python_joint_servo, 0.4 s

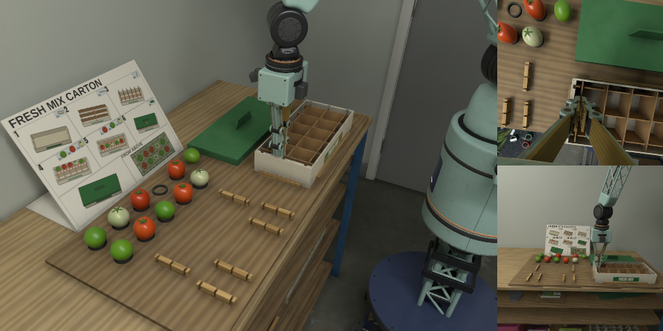R joints -33 32 126 -1 22 34, 536 327 90, 0 0 -100, 0 -100 0, 2. Torso joints 147. Base. Camera 161 1184 695, 39 -72 -58, -88 -48 1
arm.servo_j([-0.576, 0.551, 2.195, -0.010, 0.392, 0.588])
arm.gripper.move(0.002)
torso.move(0.147)
base.move(0.000, 0.000, 0.000)

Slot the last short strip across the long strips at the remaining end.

arm.servo_j([-0.573, 0.551, 2.197, -0.011, 0.391, 0.585])
arm.gripper.move(0.017)
